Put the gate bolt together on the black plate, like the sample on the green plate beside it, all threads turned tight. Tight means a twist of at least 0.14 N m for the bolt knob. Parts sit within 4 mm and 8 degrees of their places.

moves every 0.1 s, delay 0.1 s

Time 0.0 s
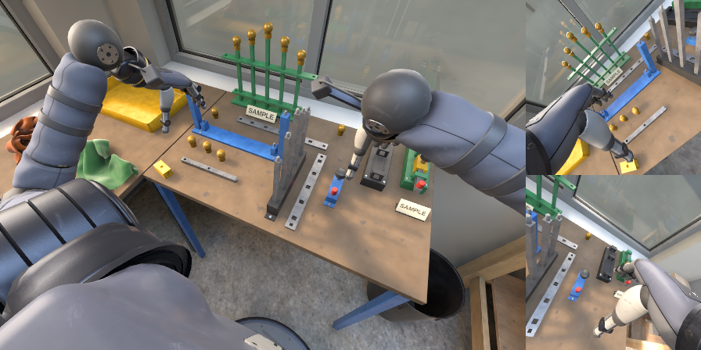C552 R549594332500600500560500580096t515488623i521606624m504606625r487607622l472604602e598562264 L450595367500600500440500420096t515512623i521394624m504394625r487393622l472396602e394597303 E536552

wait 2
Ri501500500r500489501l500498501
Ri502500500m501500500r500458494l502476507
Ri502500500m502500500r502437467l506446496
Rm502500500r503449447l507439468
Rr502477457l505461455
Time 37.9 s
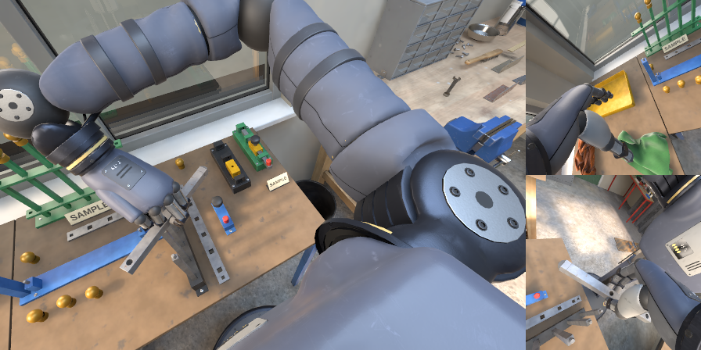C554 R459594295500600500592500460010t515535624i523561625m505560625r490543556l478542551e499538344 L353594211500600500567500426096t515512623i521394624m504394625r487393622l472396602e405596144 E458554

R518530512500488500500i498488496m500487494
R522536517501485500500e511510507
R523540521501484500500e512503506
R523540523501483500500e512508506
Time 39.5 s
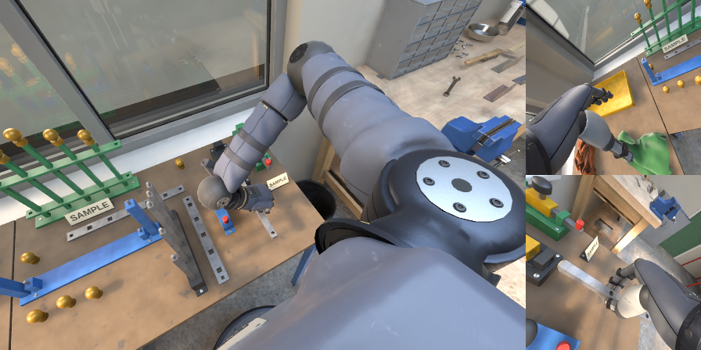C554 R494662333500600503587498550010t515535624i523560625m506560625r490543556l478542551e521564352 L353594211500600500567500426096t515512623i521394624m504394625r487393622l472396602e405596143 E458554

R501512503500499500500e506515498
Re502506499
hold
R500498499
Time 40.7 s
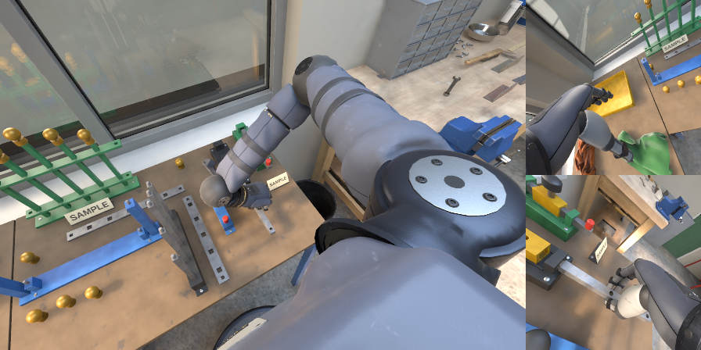C554 R492666338500600503587499550010t515535624i523560625m506560625r490543556l478542551e524570352 L353593211500600500567500426096t515512623i521394624m504394625r487393622l472396602e405596143 E458554

R492499514
R490499516
R489498518
R489498520
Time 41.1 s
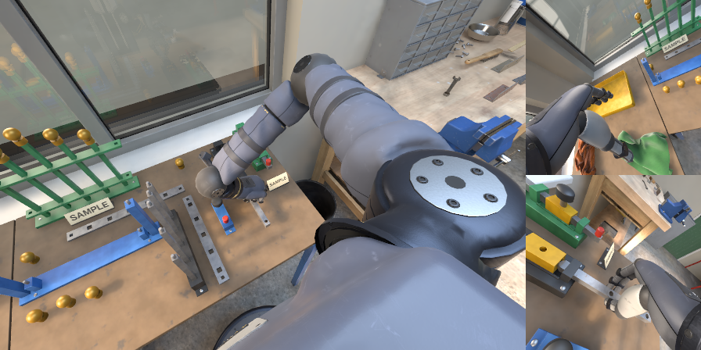C554 R488666345500600503587499550011t515534624i523560625m506560625r490543556l478542551e523569352 L353593211500600500567500426096t515512623i521394624m504394625r487393622l472396602e405596143 E458554

R489499521
R489499521
R490498517
R492498512
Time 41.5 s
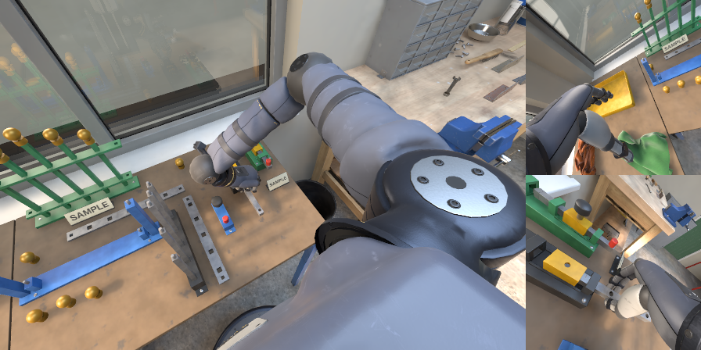C554 R483666354500600503587499550011t514534624i523560625m506560625r490543556l478542551e521569351 L353593211500600500567500426096t515512623i521394624m504394625r487393622l472396602e405596143 E458554

R496499506500500501500
R499499502
hold
hold
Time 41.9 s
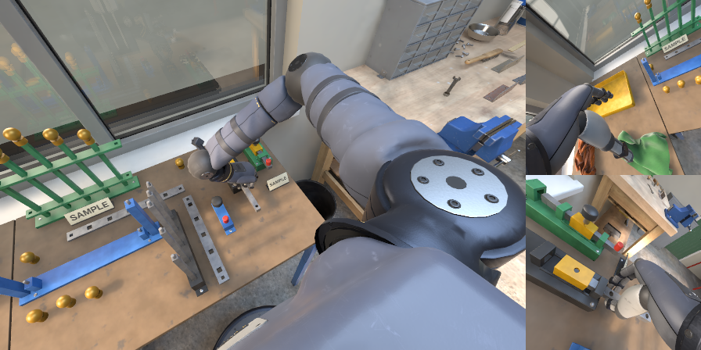C554 R481666357499600503587499550011t514534624i523560625m506560625r490543556l478542551e520568351 L353593211500600500567500426096t515512623i521394624m504394625r487393622l472396602e405596143 E458554

Rt501517494i499491497m500491495
Rt500506498i500497499m500497498
Rt500499500i500501500m500501500
Rt500498500i500502500m500502500
Rt500497500i500503500m500503500
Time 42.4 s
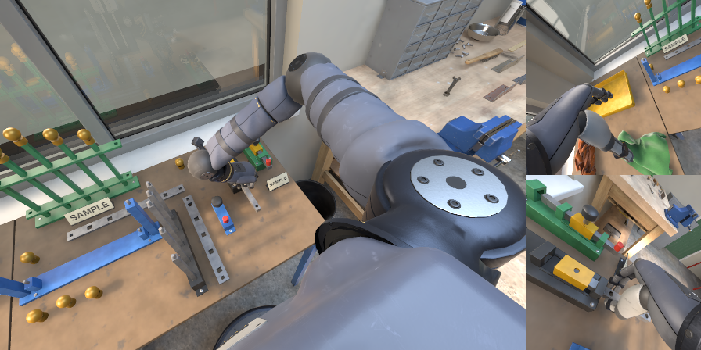C554 R482666357499600503587499550013t515533624i524561625m506561625r490543556l478542551e520568351 L353593211500600500567500426096t515512623i521394624m504394625r487393622l472396602e405596143 E458554

Rt500496500i500504500m500504500
Rt500496500
Rr500499502l500500503
Ri500501500r500498506l501498505
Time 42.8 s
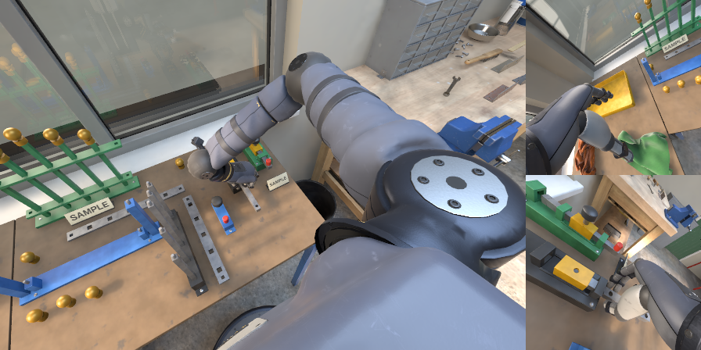C554 R481665357499600503587499550021t514529624i523565625m506565625r490543556l478542551e520568352 L353594211500600500567500426096t515512623i521394624m504394625r487393622l472396602e405596144 E458554

Rm500501500r500499504l501497505
R501500499r501497504l501498504
R503501496r500498504l500500503
R505501491l500500502
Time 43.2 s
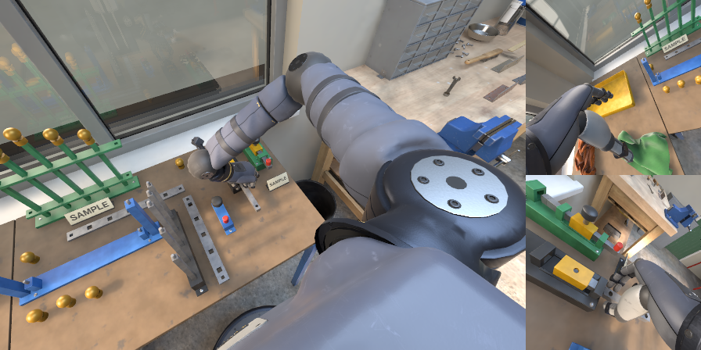C554 R482665356499600503587499550023t514528624i523566625m506566625r490541561l478539556e521568352 L353594211500600500567500426096t515512623i521394624m504394625r487393622l472396602e405596144 E458554

R510500482499500499500r500500502l500500502
R514500475498501499500r500501502
R516501471
R516501472499501500500
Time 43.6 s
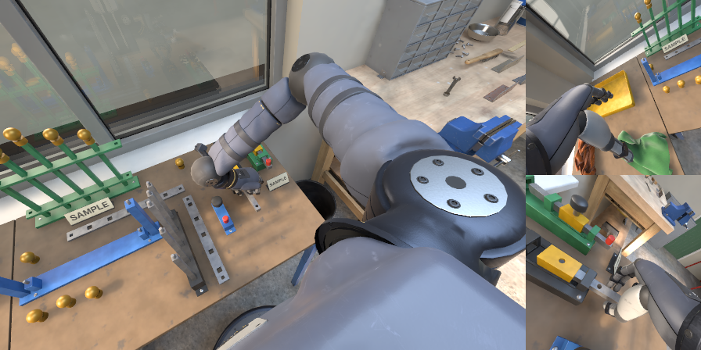C554 R486666349500600502587499549023t514528624i523566625m506566625r490539565l478539559e523569352 L353594211500600500567500426096t515512623i521394624m504394625r487393622l472396602e405596144 E458554

R512500480e503501500
R507500488499500500500e500499500
R503500494
hold
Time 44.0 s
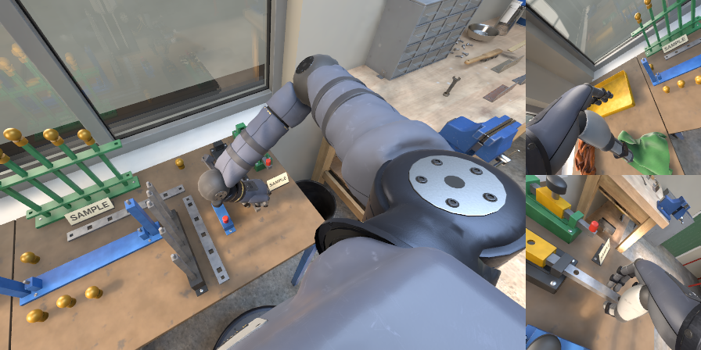C554 R491666340500600501587500549023t514528624i523566625m506566625r490540566l478539559e524570352 L353594211500600500567500426096t515512623i521394624m504394625r487393622l472396602e405596144 E458554

hold
Rt501504500i500496500m500497500
Ri500495500m500496500
Rt501504500i500495500m500496500
Rt500503500i500496500m500496500
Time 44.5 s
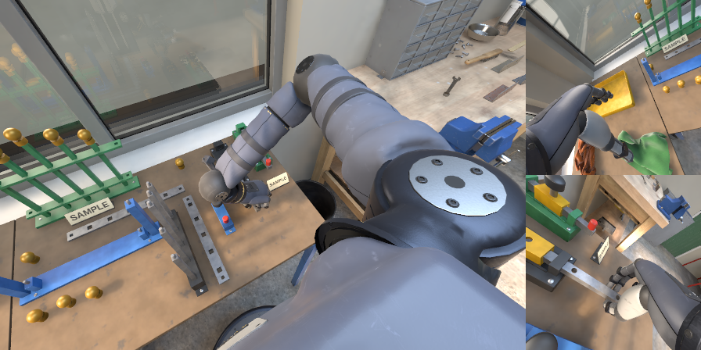C554 R491666339500600501587500549018t515530624i523563625m506564625r490540566l478539559e524570352 L353594211500600500567500426096t515512623i521394624m504394625r487393622l472396602e405596144 E458554

Rt500503500i500501500m500496500
Rt500503499i500498499m500499499
Rt501513496i499493498m500495498r500500498l501500498
Rt502522491i498488496m500491495r500500497
R500500501t503523491i498488496m499490495l501501497
